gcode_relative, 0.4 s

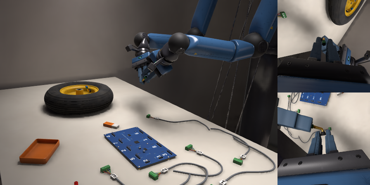R 551 -32 947, 21 68 -70, 62 -65 -44, 14. L 559 9 975, 22 -70 -68, 36 -59 72, 17. Base. Camera 992 959 1222, -37 -88 -29, -92 38 2

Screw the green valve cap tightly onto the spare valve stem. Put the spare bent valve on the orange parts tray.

T1 G91 G1 X0.0 Y0.0 Z0.0 A0.0 B0.0 C0.0 S0.0
T2 G91 G1 X-0.1 Y0.3 Z-0.1 A-0.4 B34.6 C33.3 S17.3
